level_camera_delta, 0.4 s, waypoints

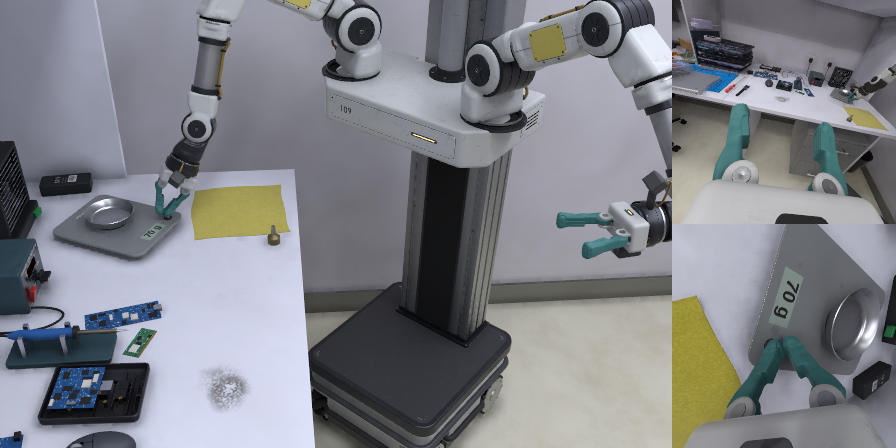R -354 821 1280, -42 87 -26, -85 -48 -23, 0. L 355 598 870, -98 7 -16, -16 7 98, 72. Camera 862, 0 56 83, 100 -1 0

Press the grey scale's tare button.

R501507500500500500500 L500500500500500500500
